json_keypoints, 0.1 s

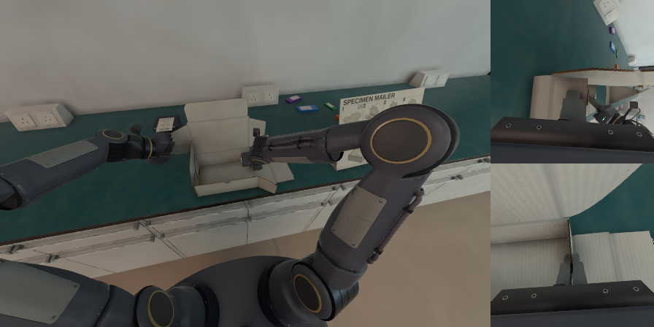R 509 -141 44, 54 -1 -84, -2 -100 0, 2. L 529 115 147, 40 -71 -58, -2 -64 77, 0. Base. Camera 49 -15 573, 65 -13 -75, -20 -98 0
{"right": {"points": [444.3, -139.0, 144.6, 509.7, -129.5, 43.9, 509.3, -151.8, 43.9]}, "left": {"points": [481.0, 199.8, 216.8, 529.2, 108.7, 154.7, 529.5, 121.5, 139.3]}, "base": [0.0, 0.0, 0.000]}

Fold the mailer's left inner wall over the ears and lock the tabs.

{"right": {"points": [444.5, -139.1, 144.1, 509.8, -130.9, 43.3, 509.4, -150.9, 43.4]}, "left": {"points": [477.6, 180.4, 219.7, 526.3, 84.0, 159.5, 526.9, 128.2, 119.0]}}
